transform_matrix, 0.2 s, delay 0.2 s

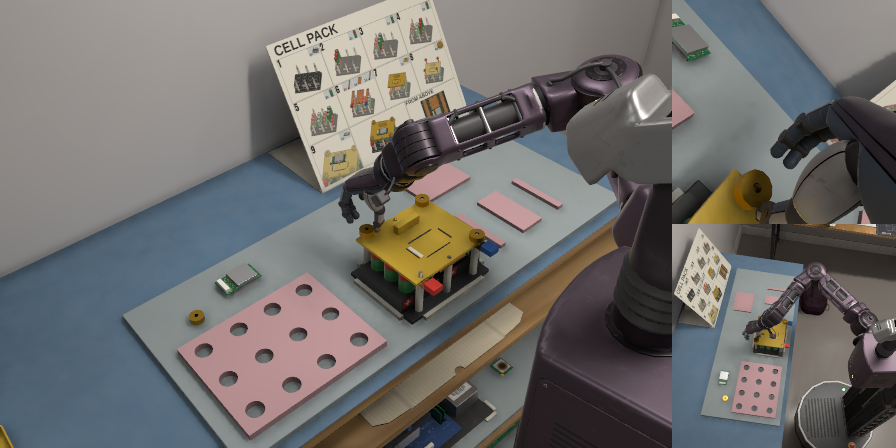R 542 -222 971, 0 0 -100, 100 -2 0, 34, tips 10 16 104, 20 62 105, 5 62 105, -8 34 55, -18 33 50. Base. Camera -23 449 1708, 52 -56 -65, -75 -65 -4
matrix: 0.022 1.000 -0.004 0.542 1.000 -0.022 -0.002 -0.222 -0.002 -0.004 -1.000 0.971; gripper: 0.034; thumb: 0.010 0.016 0.104; index: 0.020 0.062 0.105; middle: 0.005 0.062 0.105; ring: -0.008 0.034 0.055; little: -0.018 0.033 0.050
base: 0.000 0.000 0.000

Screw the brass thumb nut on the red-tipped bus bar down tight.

matrix: 0.021 1.000 -0.002 0.517 1.000 -0.021 -0.001 -0.186 -0.001 -0.002 -1.000 0.971; gripper: 0.032; thumb: 0.014 0.018 0.105; middle: 0.005 0.063 0.105; little: -0.017 0.033 0.050
